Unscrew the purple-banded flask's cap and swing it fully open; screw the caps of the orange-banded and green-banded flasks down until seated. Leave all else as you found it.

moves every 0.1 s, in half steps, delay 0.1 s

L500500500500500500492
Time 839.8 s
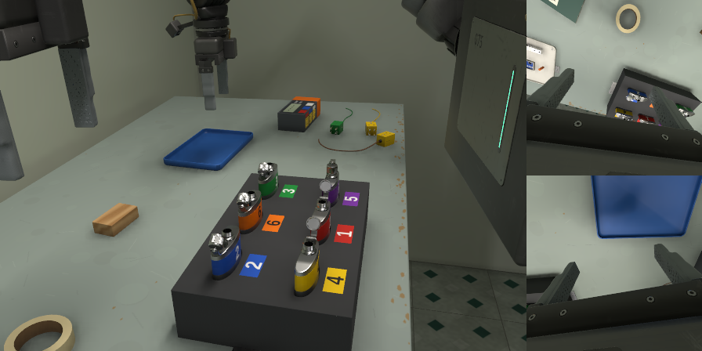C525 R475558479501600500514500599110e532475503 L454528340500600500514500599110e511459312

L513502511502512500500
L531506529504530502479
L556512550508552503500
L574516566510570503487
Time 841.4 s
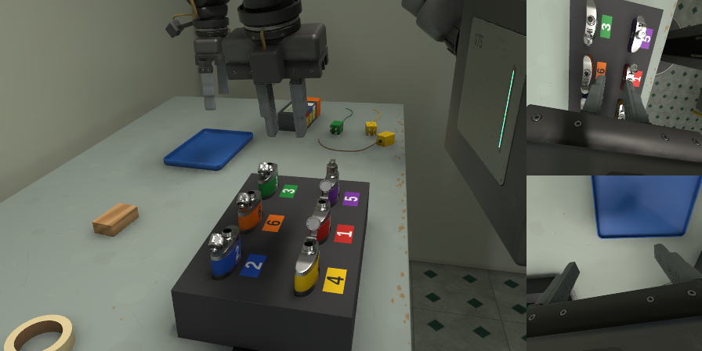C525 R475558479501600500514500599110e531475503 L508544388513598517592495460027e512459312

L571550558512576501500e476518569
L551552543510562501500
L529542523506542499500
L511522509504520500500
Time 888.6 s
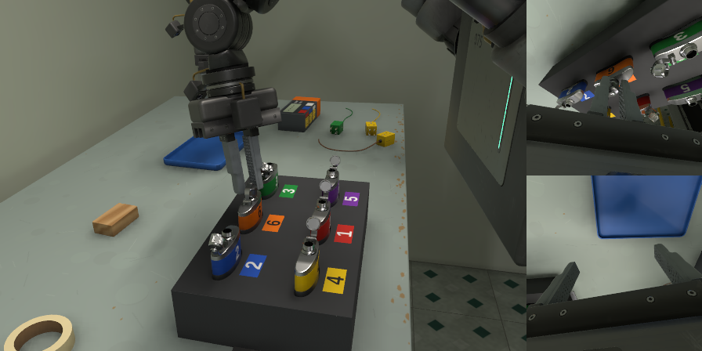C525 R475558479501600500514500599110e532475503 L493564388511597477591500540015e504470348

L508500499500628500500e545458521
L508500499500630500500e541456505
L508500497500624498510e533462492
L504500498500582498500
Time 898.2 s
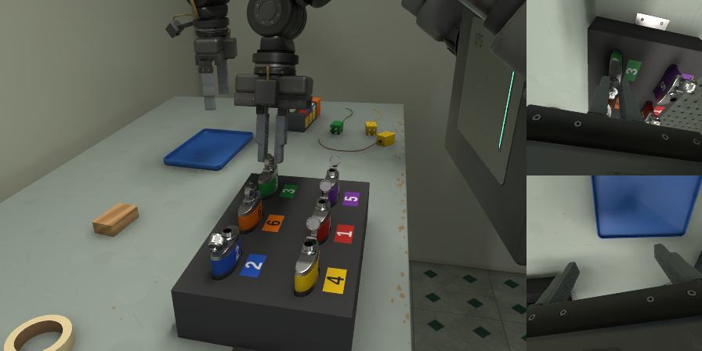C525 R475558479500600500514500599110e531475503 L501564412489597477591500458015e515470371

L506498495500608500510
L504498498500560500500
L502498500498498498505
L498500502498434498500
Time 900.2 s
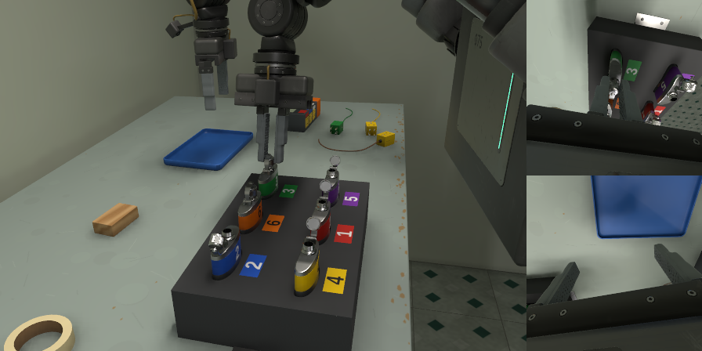C525 R475558479501600500514500599110e532475503 L501564412489597477590500457015e515470371

L504500496498606500510
L504500498498560498500
L502500500500498498506
L498500502500434498500
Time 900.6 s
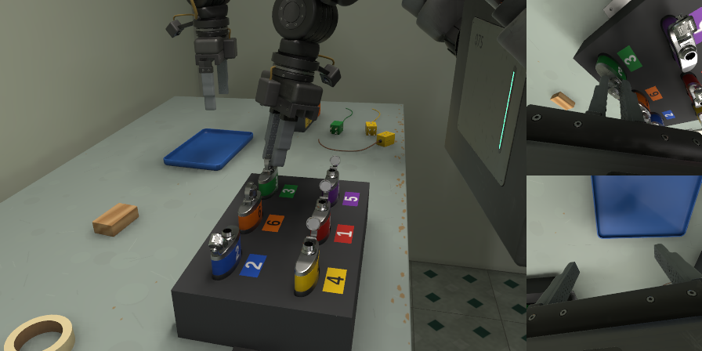C525 R475558479500600500514500599110e532475503 L502564411476597490541500409024e516465365

L496500504500390500500
L494500505500374500500e490536537
L494500503500370500500e491532529
L494500499500372500500e492524517
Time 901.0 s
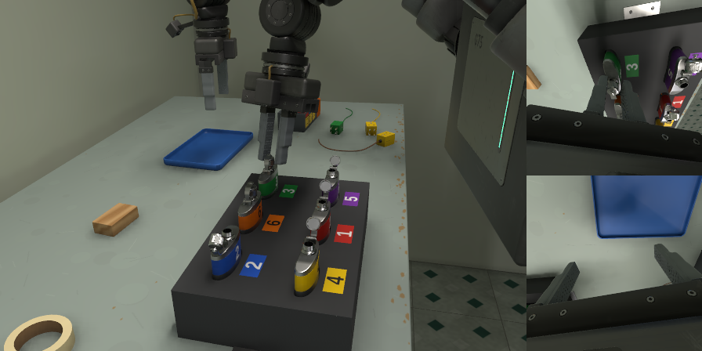C525 R475558479500600500514500599110e532475503 L501564412487597478586500449021e514470370

L496500498500370500500e486520502
L494500499500372500500e474518485
L494500497500392500495e471516477
L496500498500440500500
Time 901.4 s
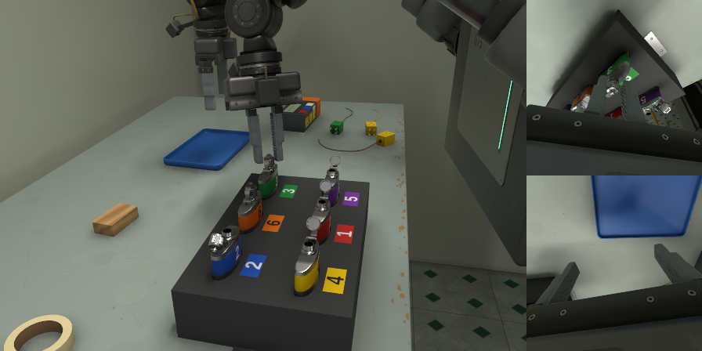C525 R475558479500600500514500599110e532475503 L500564412509597476594500535021e511474371

L500500498500480500500
L500500500
L500500500500500500500
hold
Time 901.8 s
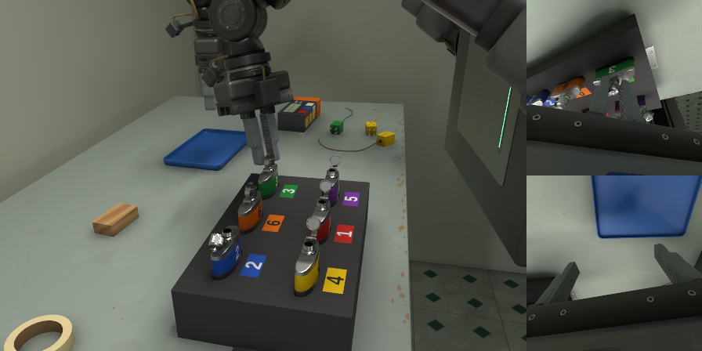C525 R475558479500600500514500599110e532475503 L499564412515597479581500559016e509476368

hold
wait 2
L502500502500550500494
L504500502500600500500e533478528
L508500499500628500495e527482521
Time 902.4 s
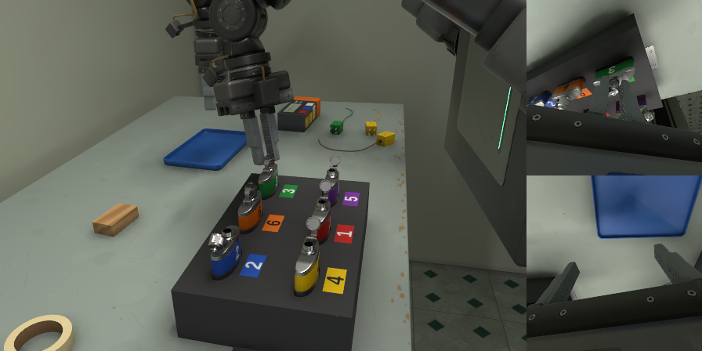C525 R475558479501600500514500599110e532475503 L499564412513597478586500550016e510475369

L508500499500628500504e512486503
L508500497500628498500e511480489
L506500495500628498500
L505500493500628500500
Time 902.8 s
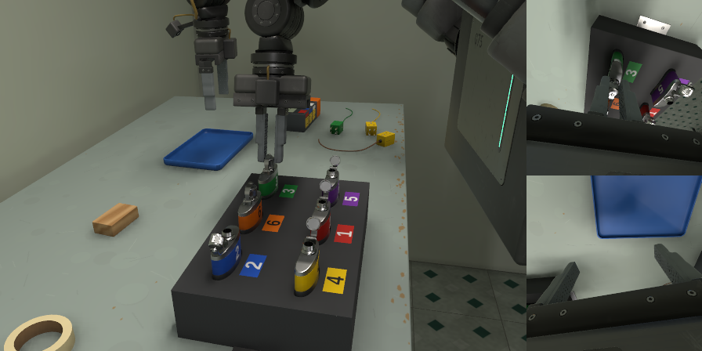C525 R475558479501600500514500599110e531475503 L501564412491597476594501465015e514471371

L503500494498620500510
L504500496498580498500
L502500498498526498506
L498500502500458498500e504508518
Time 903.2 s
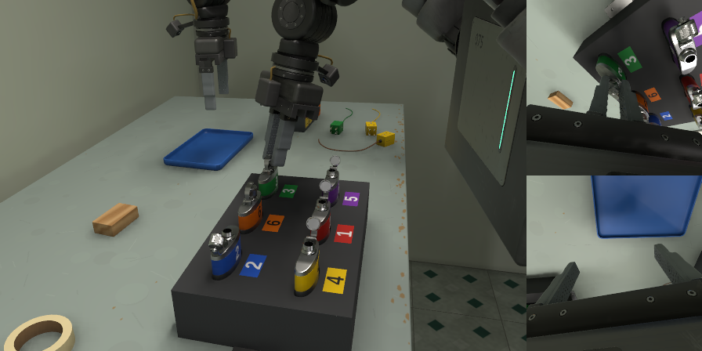C525 R475558479501600500514500599110e532475503 L502564411476597490540500408025e516465365

L496500504500404500500
L496500504500376500500
L496500502500372500500e485538530
L494500501500372500500e488530519
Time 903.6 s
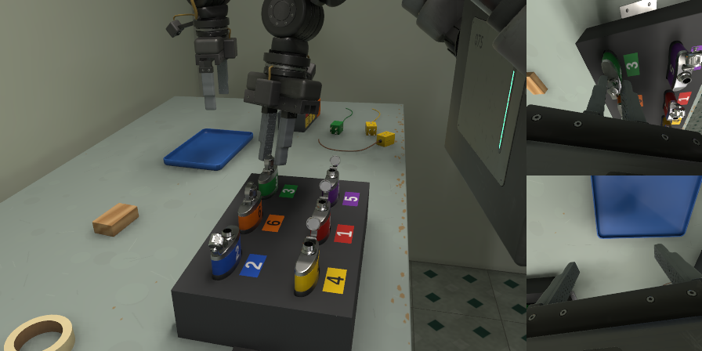C525 R475558479500600500514500599110e532475503 L501564412487597478587500451021e514471371

L494500501500372500500e489520509
L494500499500372500500e479520492
L494500497500380500495e471516477
L496500496500420500500
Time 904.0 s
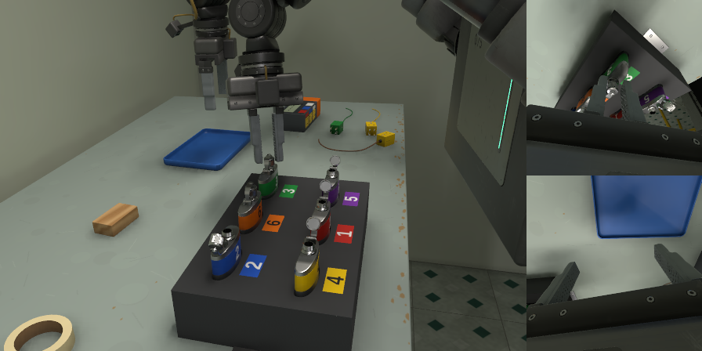C525 R475558479500600500514500599110e532475503 L500564412506597475597500526021e512474371

L498500498500474500495
L502500500500542500500
L504500502500596500495e533480526
L506500501500624500500e525486521
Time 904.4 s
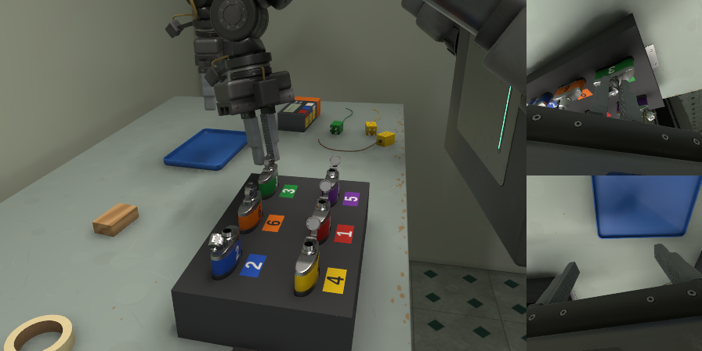C525 R475558479501600500514500599110e532475503 L500564412513597478587500549015e510475369

L508500499500628500500e513488505
L508500497500630500500e511478491
L506500497500630498500e516466480
L506500495498628498500
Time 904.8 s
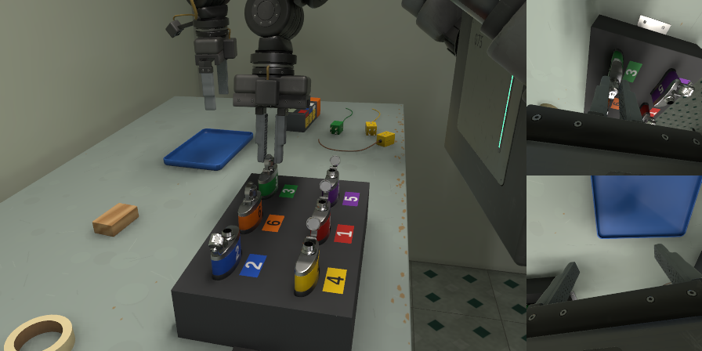C525 R475558479501600500514500599110e531475503 L501564412490597476594501465015e514471371

L506500495498618500510
L504500496500580500500
L502500498500526498505
L500500502500458498500
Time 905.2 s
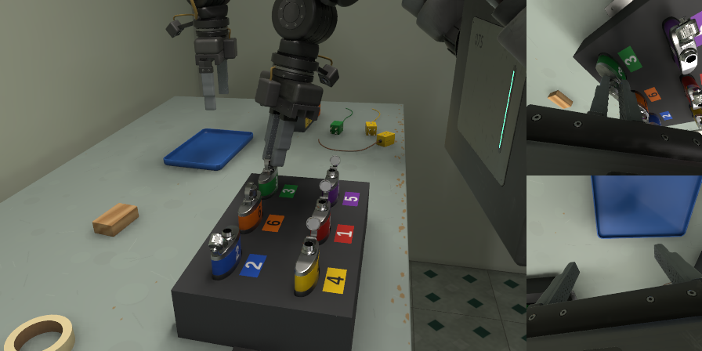C525 R475558479501600500514500599110e532475503 L502564411476596490542501409019e516465365

L499500506500404498500
L497500506498376500500e495534541
L494500503498372500500
L494500501500372500500e488530519
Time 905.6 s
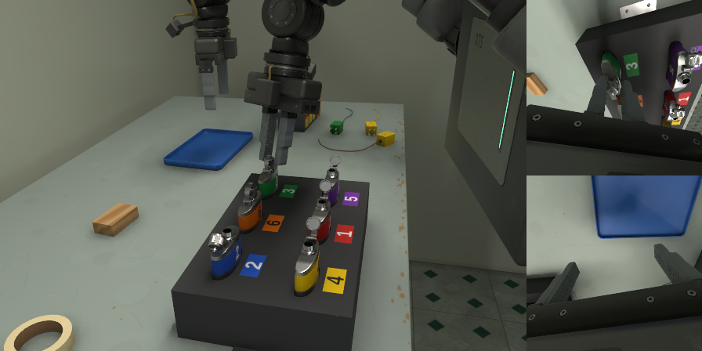C525 R475558479500600500514500599110e532475503 L501564412485597479581500441020e515469370

L494500499500372500500e487522506
L494500497500370500500e479520490
L494500497500378500496e471516475
L496500498500420500500
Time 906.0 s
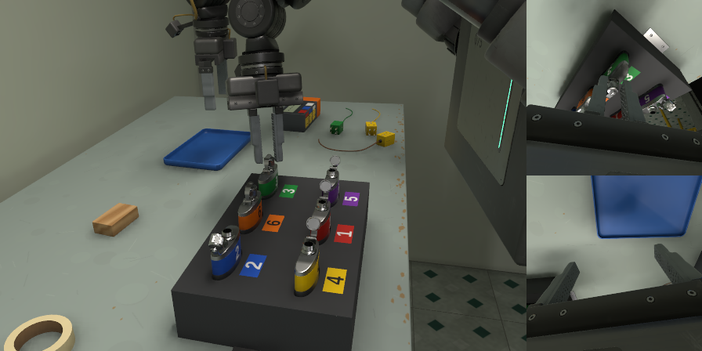C525 R475558479500600500514500599110e532475503 L500564412507597475597500526020e512474371

L498500498500474500492
L504500502500542500500
L506500501500596500495e533478524
L506500501500624500500e526484519
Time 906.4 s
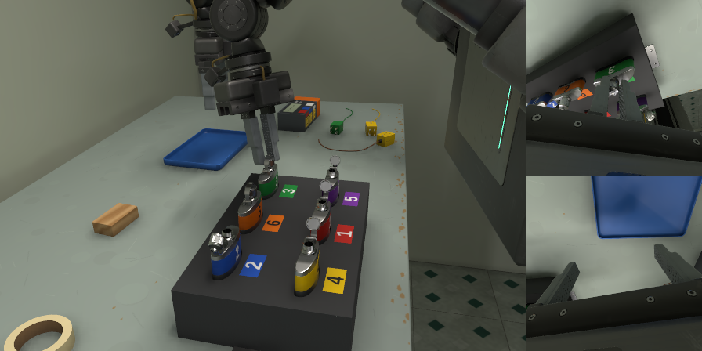C525 R475558479501600500514500599110e532475503 L500564412513597478587500549015e510475370

L508500499500630500500e512488503
L506500497500630500500
L506500497500628498500
L506500495500628498500
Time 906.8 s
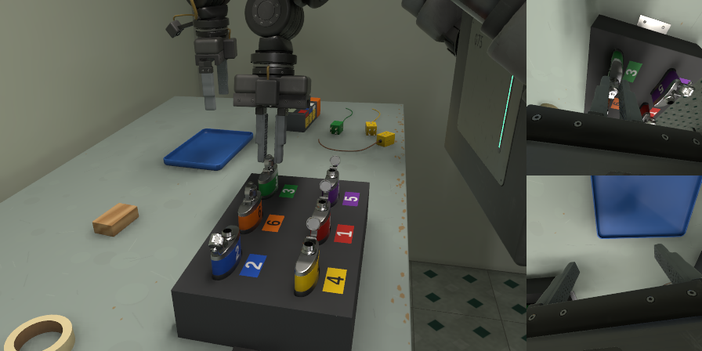C525 R475558479501600500514500599110e531475503 L501564412490597476594501465015e515471371

L506500495500622498510
L504500496500580500500
L502500498498526500504
L498500502498458500500e504508520
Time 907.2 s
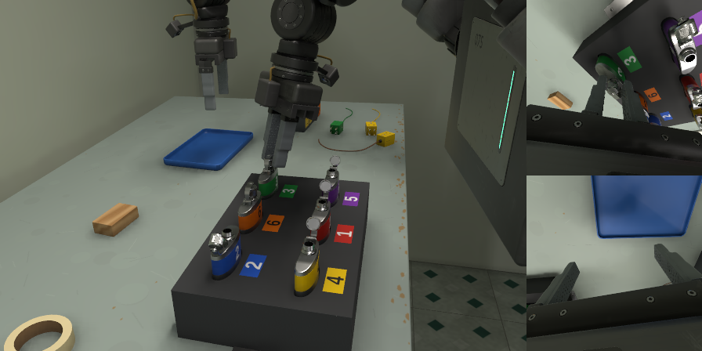C525 R475558479501600500514500599110e532475503 L502564411476597490542501409025e516465365

L497500506500404498500
L496500504500376498500
L494500503500372500500e485538528
L494500501500372500500e490528519
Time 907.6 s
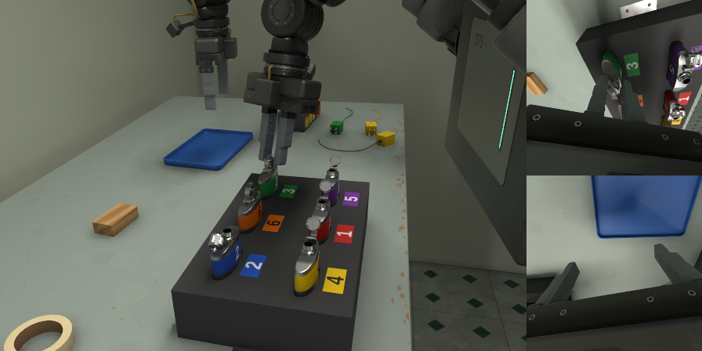C525 R475558479500600500514500599110e532475503 L501564412485597479581500442020e515469369

L496500500500370500500e485524508
L496500498500370500500e477522491
L494500497500378500496e467522476
L494500497500420500500
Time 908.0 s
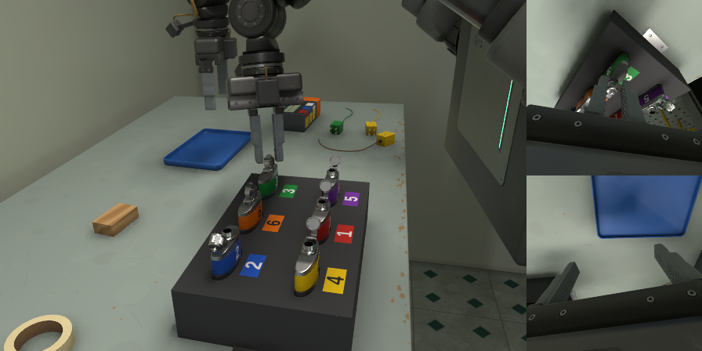C525 R475558479500600500514500599110e532475503 L500564412507597475597500526020e512474371

L498500498500474500492
L504500500500542500500
L504500502500596500495
L506500501500622500500e531478523
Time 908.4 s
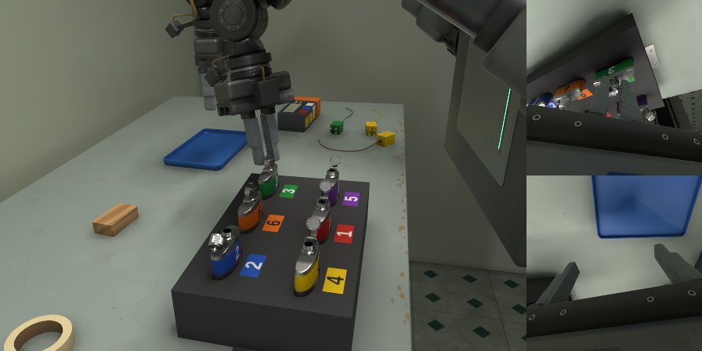C525 R475558479501600500514500599110e532475503 L500564412513597478587500549015e510476369

L508500499500630500500e517484506
L506500497500630500500e511478491
L506500497500630500500
L506500495500630500500
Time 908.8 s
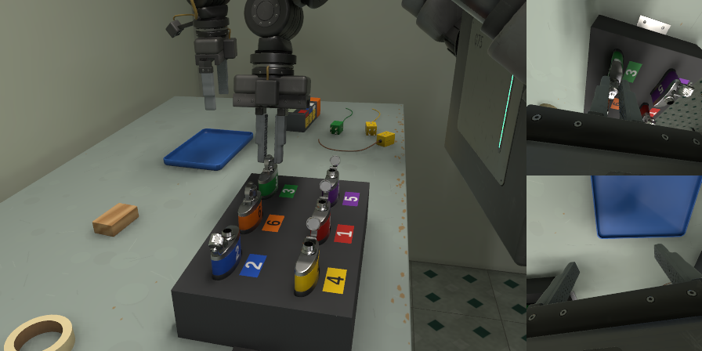C525 R475558479501600500514500599110e531475503 L501564412491597476594500465015e515471371

L506500495498620500510
L504500496498578498500
L502500498498534498500
hold
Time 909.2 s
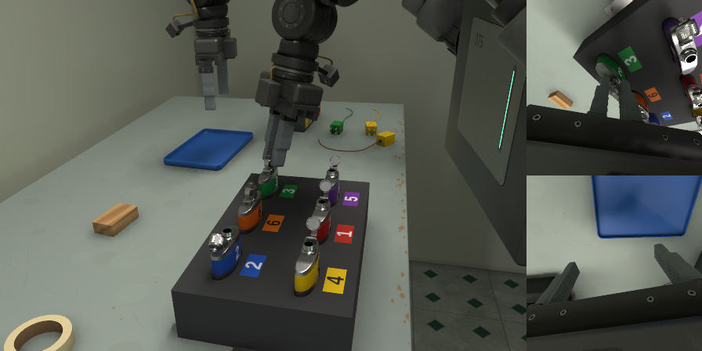C525 R475558479501600500514500599110e531475503 L502564411476596489542500409022e516465365

hold
L502500500500498500491
hold
L500500500
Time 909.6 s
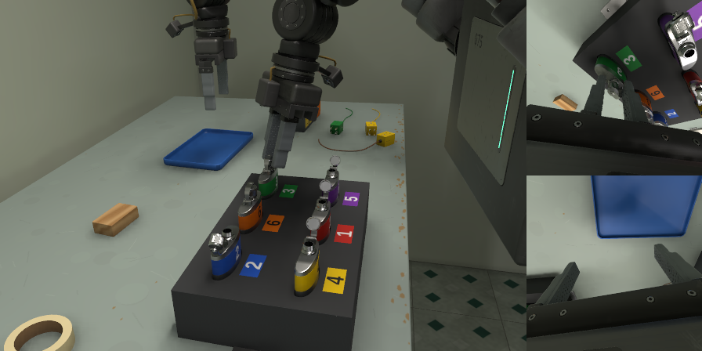C525 R475558479501600500514500599110e532475503 L502564411476597490539500408022e516465365

hold
hold
hold
L498500500500452500505
L496500502500402500500
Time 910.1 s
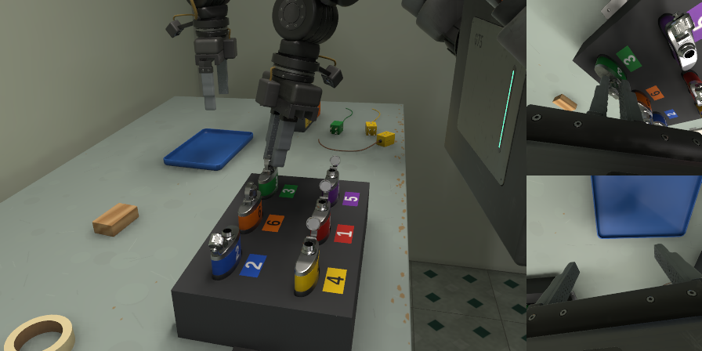C525 R475558479500600500514500599110e532475503 L502564411477597487549500413016e516466366

L496500504500374500500
L494500505500370500500e487538530
L494500501500370500500e490526519
L494500499500370500500e491518507
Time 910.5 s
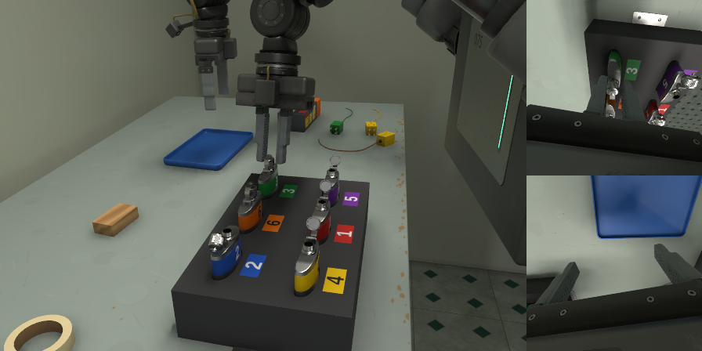C525 R475558479501600500514500599110e532475503 L501564412493597475596500471021e514472371

L494500499500372500500e479518490
L494500497500380500495e469520475
L496500498500420500500
L500500498500474500495
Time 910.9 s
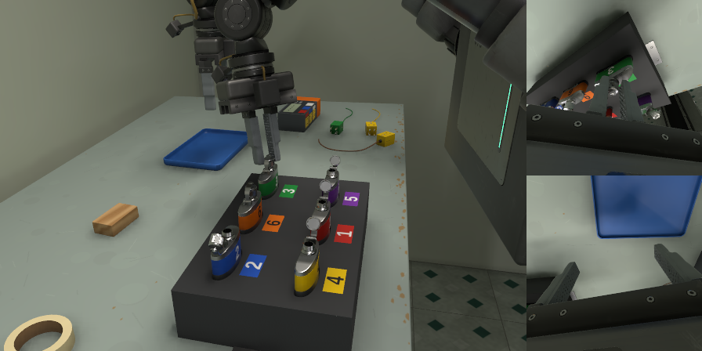C525 R475558479500600500514500599110e532475503 L499564412514597478585500553016e510475370

L502500500500542500500
L504500502500596500495e535476526
L506500501500624500500e527482521
L508500499500630500500e517484504
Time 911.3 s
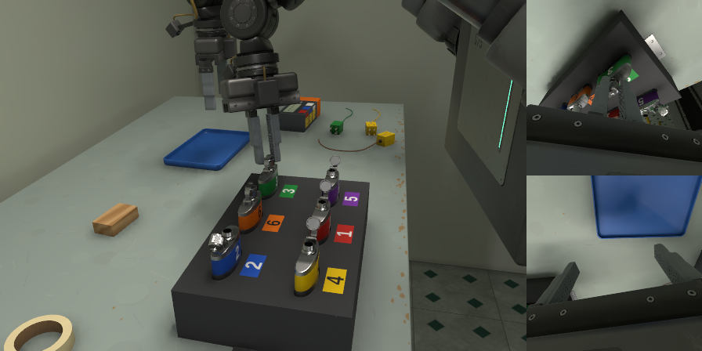C525 R475558479500600500514500599110e532475503 L500564412505597475598500520015e512474371

L508500497500630500500
L508500497500628498500
L506500495500628498500e504468467
L506500495498620498510
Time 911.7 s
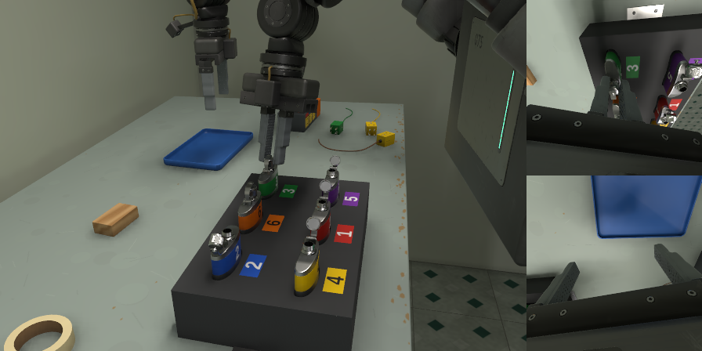C525 R475557479500600500514500599110e531475503 L501564412481597482569500428015e516467368

L504500496500580500500
L502500498500526500500
L498500502500458498500
L496500504500404498500
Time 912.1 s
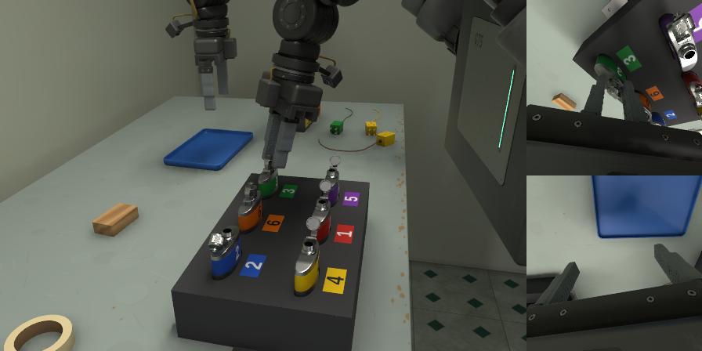C525 R475558479501600500514500599110e531475503 L502564411476597489543501410025e515465364

L496500504500376498500
L496500502498370500500e494534533
L494502501498370500496e495526523
L494500501500372500500e493518509
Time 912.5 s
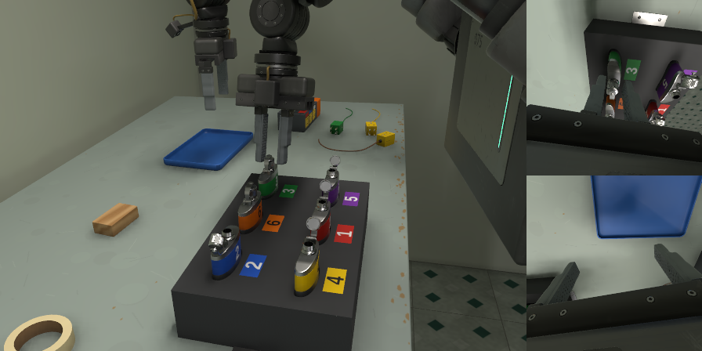C525 R475558479501600500514500599110e531475503 L501565412493597475596500471025e513472371

L494500499500370500500e481518490
L494500497500380500495e471518475
L496500498500420500500
L500500498500474500496
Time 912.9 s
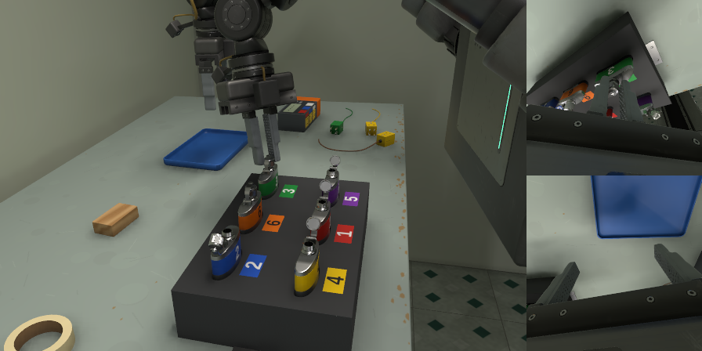C525 R475558479501600500514500599110e532475503 L500564412514597478585500552016e510475370

L502500500500542502500
L504500502500594502495e535476526
L506500501500622500504e527482521
L508500499500628498500e517484506
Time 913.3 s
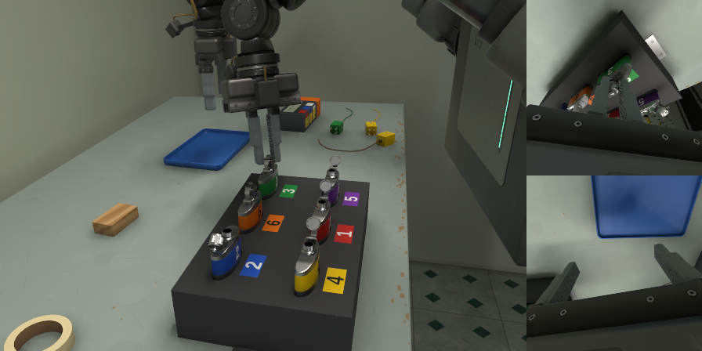C525 R475558479500600500514500599110e532475503 L500565412505597475598501520015e512474371

L508500497500630498500e513476492
L508500497500622498510e510474481
L506500497500582500500
L502500498500528500505
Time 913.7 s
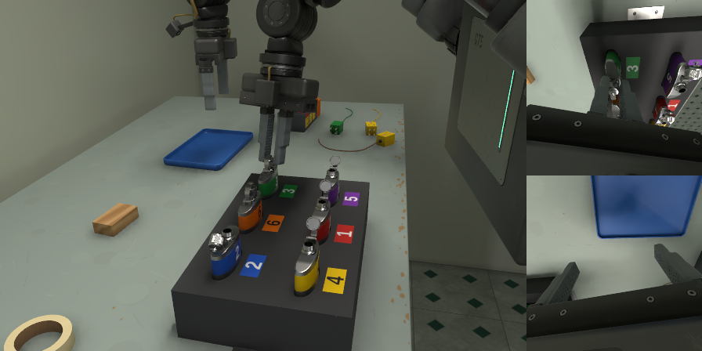C525 R475558479500600500514500599110e531475503 L501564412484597479580500440015e515469370

L498500498500458498500
L494500503500404498500e488528517
L494502503500376498500e486530518
L494502503500370500500e487520508
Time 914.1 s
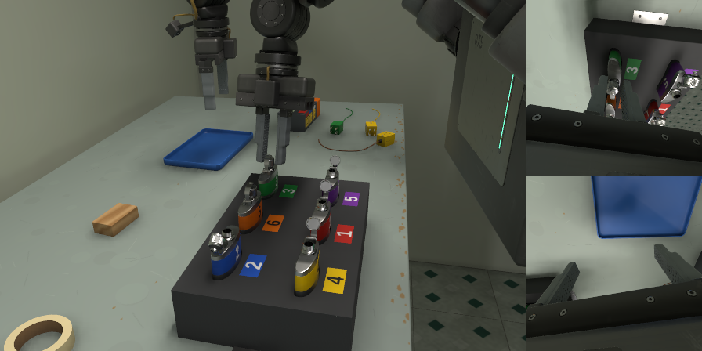C525 R475558479500600500514500599110e532475503 L501564412493597475596500471020e514471371

L494500499500370500500e477520489
L496498496500380500496e469518475
L496500496500420500500
L500500498500472500495
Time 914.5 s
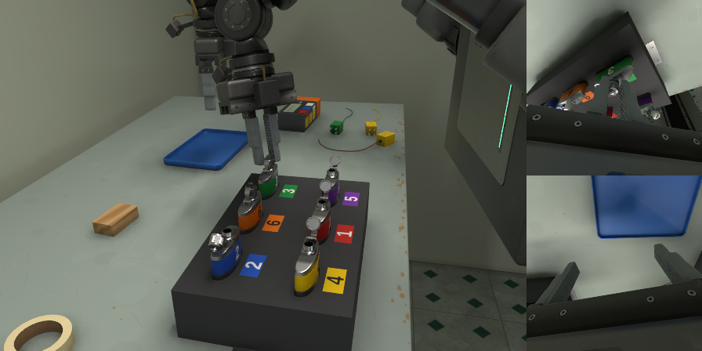C525 R475558479500600500514500599110e531475503 L500564412514597478585500552016e510475370

L502500502500542500500
L504500502500596500500
L508500501500624502500e531480521
L508500499500628500494e516486502
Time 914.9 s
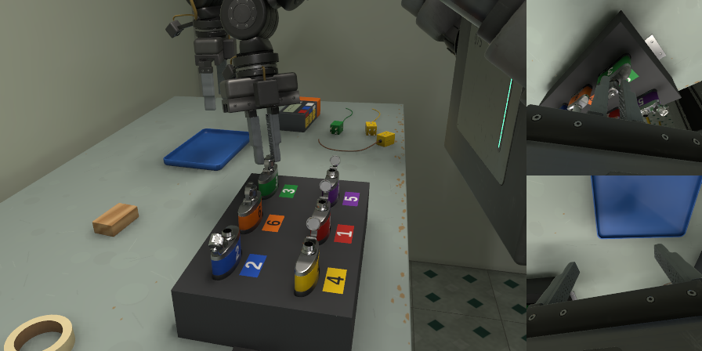C525 R475558479501600500514500599110e531475503 L500565412505597475598500520016e512474371

L508500497500630498500e511478489
L507500495500630498500e509470477
L506500495500630500500e506466465
L505500493500622500512
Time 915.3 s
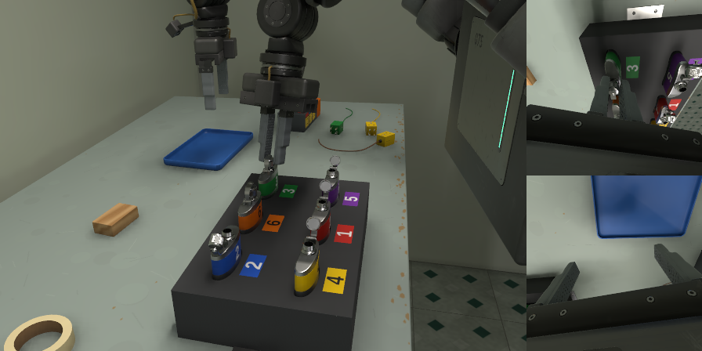C525 R475558479500600500514500599110e531475503 L501564412483597480577501436015e515469370

L504500496500580498500
L502500498500534498500
hold
hold
